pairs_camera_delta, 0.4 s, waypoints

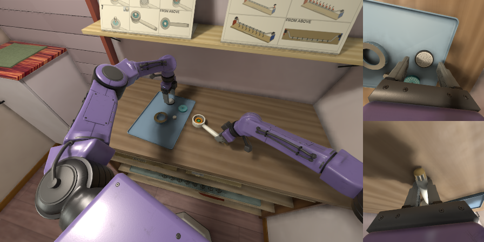R 191 80 713, -29 33 90, -72 54 -43, 22. L -71 -144 855, 0 63 78, 40 -72 57, 72. Base. Head 33 51. Camera 623, 0 -63 -78

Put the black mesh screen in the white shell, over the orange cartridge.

R: position x=+0 y=+1 z=+1 rotation rx=-0.1 ry=+0.2 rz=+0.0 grip=-13 | L: position x=+1 y=+16 z=+24 | base forward=+0 left=+0 turn_left=+0.0 | head pan=-0.1 tilt=+0.0
